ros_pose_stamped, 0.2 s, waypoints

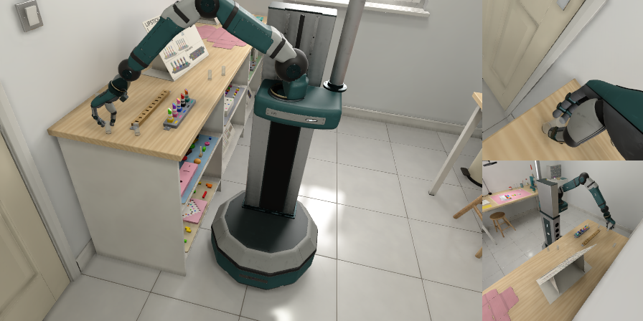R 251 -640 847, 0 0 -100, 26 -96 0, 16, tips 15 28 125, 24 58 125, 6 59 126. Base. Camera 1166 61 1526, -77 -15 -62, -23 97 6
pose: {position: {x: 0.2510, y: -0.6402, z: 0.8471}, orientation: {x: -0.991, y: -0.133, z: 0.000, w: 0.001}}
gripper: {position: 0.0159}
thumb: {thumb_x: 0.0151, thumb_y: 0.0278, thumb_z: 0.1246}
index: {index_x: 0.0242, index_y: 0.0583, index_z: 0.1253}
middle: {middle_x: 0.0062, middle_y: 0.0592, middle_z: 0.1256}
base: {forward: 0.0000, left: 0.0000, turn_left: 0.000}

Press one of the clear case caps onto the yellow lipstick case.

pose: {position: {x: 0.2510, y: -0.6402, z: 0.8469}, orientation: {x: -0.991, y: -0.133, z: 0.000, w: 0.001}}
gripper: {position: 0.0010}
thumb: {thumb_x: 0.0166, thumb_y: 0.0444, thumb_z: 0.1201}
index: {index_x: 0.0227, index_y: 0.0497, index_z: 0.1233}
middle: {middle_x: 0.0062, middle_y: 0.0547, middle_z: 0.1231}
base: {forward: 0.0001, left: 0.0000, turn_left: 0.000}
